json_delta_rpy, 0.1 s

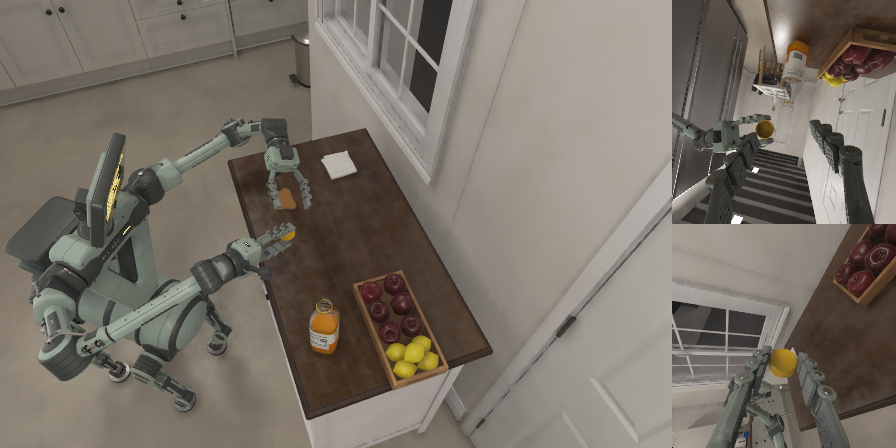R 641 90 1215, 32 88 -35, -13 -32 -94, 39. L 605 209 1200, 58 -77 -27, 67 64 -38, 76. Camera 1017 -536 2226, -22 56 -80, 93 37 1

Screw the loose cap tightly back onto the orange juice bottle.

{"right": {"position": {"x": 5.9, "y": -10.1, "z": 2.0}, "rotation": {"roll": -3.7, "pitch": -5.2, "yaw": 2.4}, "grip": 0.22}, "left": {"position": {"x": 7.6, "y": -8.2, "z": -11.1}, "rotation": {"roll": 1.2, "pitch": -1.3, "yaw": 0.9}, "grip": 0.70}}
